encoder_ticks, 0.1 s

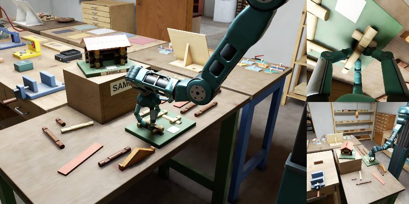R joints -5 20 75 -40 -101 -85, 486 -32 48, 0 0 -100, 9 100 0, 26, tips 0 -22 152, 19 11 152, -18 10 152. Torso joints 824. Base. Camera -136 782 648, 53 -72 -44, -80 -60 1
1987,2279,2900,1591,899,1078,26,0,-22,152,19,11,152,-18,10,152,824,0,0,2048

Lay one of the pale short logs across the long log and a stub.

1985,2278,2898,1591,900,1081,12,0,-16,150,18,7,151,-17,7,151,824,0,0,2048
